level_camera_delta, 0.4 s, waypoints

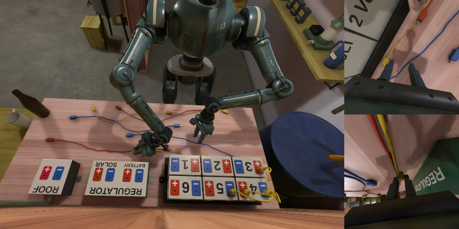R -138 798 233, -69 71 -14, 15 -5 -99, 16. L 179 761 294, -16 89 -43, -31 36 88, 40. Base. Camera 836, 5 87 49, 100 -6 0

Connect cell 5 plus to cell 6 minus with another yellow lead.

R519467512491515471484 L497501502501500501500
